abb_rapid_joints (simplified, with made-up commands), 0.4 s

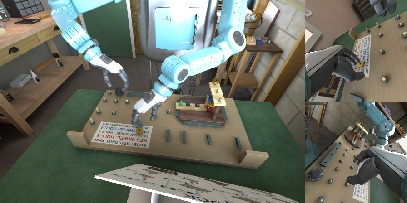R joints 70 62 -78 104 103 -55 -48, 437 -222 940, 0 0 -100, 18 98 0, 52, tips 15 13 124, 24 80 125, 7 80 125. L joints 59 -2 -59 58 47 -56 -6, 552 -83 870, -1 0 -100, -60 80 0, 36, tips 16 -21 125, 24 -72 125, 6 -73 125. Torso joints 344. Base. Camera 925 5 1306, -74 -12 -66, -14 99 -3
T_ROB_R: MoveAbsJ [70.5,61.6,-78.3,104.1,102.7,-54.8,-47.8], v10, fine, tool0;
T_ROB_R: g_MoveTo 52.2;
T_ROB_R: Set_thumb [15.1,13.0,124.5];
T_ROB_R: Set_index [23.9,80.1,125.1];
T_ROB_R: Set_middle [6.5,80.3,125.4];
T_ROB_L: MoveAbsJ [58.5,-1.9,-58.9,58.2,46.6,-56.1,-6.1], v10, fine, tool0;
T_ROB_L: g_MoveTo 35.6;
T_ROB_L: Set_thumb [15.6,-21.5,124.6];
T_ROB_L: Set_index [24.3,-71.6,124.9];
T_ROB_L: Set_middle [6.3,-72.6,125.4];
Set_torso [343.9];
Set_base [0.0,0.0,0.0];

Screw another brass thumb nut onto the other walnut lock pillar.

T_ROB_R: MoveAbsJ [70.4,61.7,-78.2,104.2,102.7,-54.7,-47.8], v10, fine, tool0;
T_ROB_R: g_MoveTo 52.3;
T_ROB_R: Set_thumb [15.3,12.1,124.4];
T_ROB_R: Set_index [23.9,80.3,125.1];
T_ROB_L: MoveAbsJ [63.4,-8.3,-67.8,45.0,46.5,-47.3,4.8], v150, fine, tool0;
T_ROB_L: g_MoveTo 35.9;
T_ROB_L: Set_thumb [16.3,-21.6,124.5];
T_ROB_L: Set_middle [6.3,-71.8,125.4];
Set_base [-0.1,-0.2,0.0];
